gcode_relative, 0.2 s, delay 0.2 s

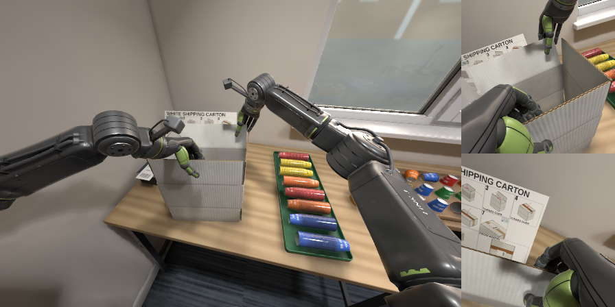R 666 -82 299, -5 33 -94, 95 -27 -14, 31, tips 15 24 124, 21 70 126, 4 70 126, -12 70 121, -28 72 109. L 449 62 306, -7 -40 -91, -98 21 -1, 31, tips 15 -24 125, 21 -70 126, 4 -69 126, -13 -71 122, -27 -72 109. Base. Head -5 38. Camera 111 -6 619, 79 -6 -62, -8 -100 0

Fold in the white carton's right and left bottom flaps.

T1 G91 G1 X-1.1 Y-1.6 Z28.1 A0.0 B0.1 C0.2 S36.3
T1 M100 (thumb) -0.1 -2.4 0.0
T1 M100 (index) 0.0 2.5 0.0
T1 M100 (middle) 0.5 2.4 0.0
T1 M100 (ring) 0.0 2.5 0.0
T1 M100 (little) 0.0 2.4 0.0
T2 G91 G1 X0.3 Y0.0 Z27.6 A0.0 B-0.2 C-0.5 S35.7
T2 M100 (thumb) -0.1 2.4 0.0
T2 M100 (index) 0.0 -2.1 -0.7
T2 M100 (middle) 0.0 -2.4 0.0
T2 M100 (ring) 0.0 -2.0 0.0
T2 M100 (little) 0.0 -2.4 0.0
